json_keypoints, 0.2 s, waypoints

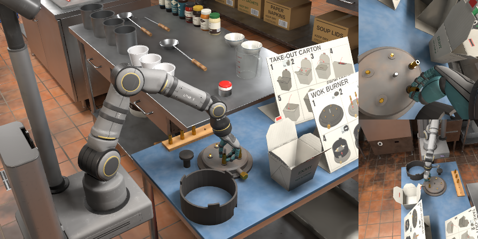R 491 -61 952, -26 25 -93, 70 -62 -36, 11, tips 13 28 104, 20 50 106, 5 53 105. Base. Camera -234 -1020 1906, 42 73 -55, 85 -53 -5
{"arm": {"points": [523.1, -90.8, 1063.7, 480.6, -51.6, 957.4, 502.0, -70.7, 946.3], "thumb": [12.8, 27.9, 104.5], "index": [20.3, 49.7, 106.0], "middle": [5.2, 52.9, 105.3]}, "base": [0.0, 0.0, 0.000]}

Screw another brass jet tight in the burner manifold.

{"arm": {"points": [496.0, -103.7, 1063.8, 490.2, -52.6, 955.0, 492.4, -71.1, 948.0], "thumb": [14.0, 37.6, 101.5], "index": [19.0, 43.3, 103.7], "middle": [5.1, 47.0, 102.6]}}
